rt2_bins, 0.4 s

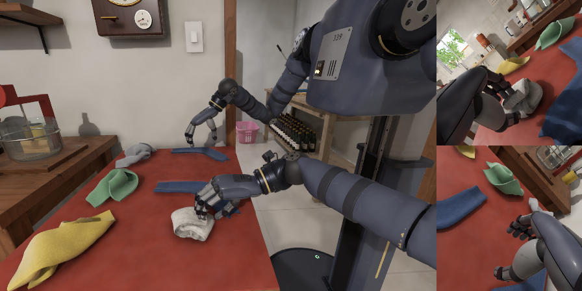R 466 -170 908, 0 -1 -100, 98 18 0, 66, tips 15 6 124, 21 87 125, 4 87 125, -12 88 121, -27 88 110. L 435 152 845, 52 2 -86, -86 -3 -52, 31, tips 15 -24 124, 21 -70 125, 4 -70 125, -12 -70 121, -27 -73 109. Base. Camera 417 548 1161, -1 -94 -35, -100 2 -3

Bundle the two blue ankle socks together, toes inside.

0 128 128 128 128 128 128 79 128 128 128 128 128 128 128 128 128 128 128 128 128 128 128 123 139 151 127 171 113 144 128 131 128 128 125 128 128 124 128 128 124 128 128 124 128 128 128 128
